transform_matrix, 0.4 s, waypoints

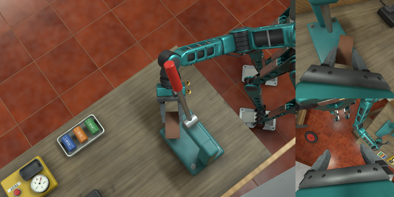R 282 27 553, 0 0 -100, 0 100 0, 94. L 469 465 72, -13 72 -68, 98 18 -1, 49. Camera 429 850 1379, 10 -32 -94, -99 -14 -5
right matrix: -1.000 0.000 0.000 0.282 0.000 1.000 0.001 0.027 0.000 0.001 -1.000 0.553; gripper: 0.094
left matrix: -0.115 0.984 -0.134 0.469 0.673 0.176 0.718 0.465 0.730 -0.008 -0.683 0.072; gripper: 0.049

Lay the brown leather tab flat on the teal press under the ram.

right matrix: -1.000 0.000 0.000 0.283 0.000 1.000 0.002 0.027 0.000 0.002 -1.000 0.553
left matrix: -0.286 0.903 -0.320 0.438 0.603 0.429 0.673 0.446 0.745 -0.001 -0.667 0.070; gripper: 0.037
